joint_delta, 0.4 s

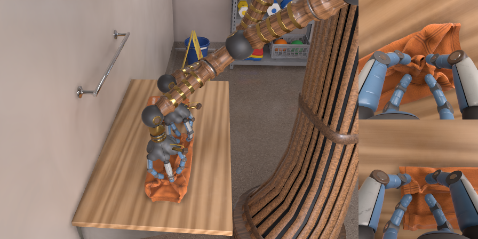R joints 51 21 -80 82 29 -96 -2, 533 -155 39, -22 7 -97, 86 49 -16, 50, tips 0 -34 179, 34 0 179, 0 35 179, -35 0 179. L joints -52 54 103 62 -68 -72 -106, 640 86 49, -17 5 -98, -2 100 5, 51, tips 0 35 179, 35 0 179, 0 -35 179, -35 0 179. Torso joints 617. Base. Camera 788 1174 1080, -14 -81 -57, -98 20 -3

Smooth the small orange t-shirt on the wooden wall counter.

R512500487517495494478501t500500500i499500500m501501500r500500500 L495499504511511507492501t500500500i500500500m500500500r500500500 B500500500
